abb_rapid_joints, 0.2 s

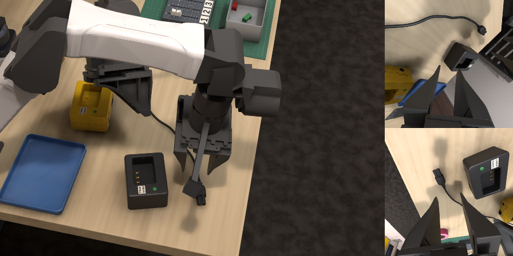R joints 11 35 66 83 79 -88, 458 -232 82, -11 17 -98, -98 -16 8, 40. L joints 60 23 95 25 84 -81, 340 -128 86, 22 -57 -79, 54 -61 58, 30. Camera 516 -834 923, -8 63 -77, 98 19 6
T_ROB_R: MoveAbsJ [11.3,35.1,66.5,82.8,79.0,-88.1], vmax, fine, tool0;
T_ROB_R: g_MoveTo 40.0;
T_ROB_L: MoveAbsJ [59.8,22.7,95.1,25.0,84.2,-80.6], vmax, fine, tool0;
T_ROB_L: g_MoveTo 30.2;

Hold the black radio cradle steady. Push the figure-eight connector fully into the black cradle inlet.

T_ROB_R: MoveAbsJ [11.6,37.8,65.1,82.8,78.5,-91.9], vmax, fine, tool0;
T_ROB_L: MoveAbsJ [60.0,23.2,96.9,19.3,83.8,-87.5], vmax, fine, tool0;
